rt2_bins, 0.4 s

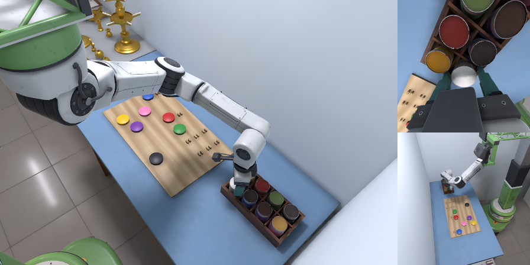R 698 -209 77, 0 0 -100, -69 -72 0, 65. Base. Camera 279 -462 935, 42 47 -78, 77 -64 3

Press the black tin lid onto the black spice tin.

0 120 145 159 128 128 128 75 128 128 128
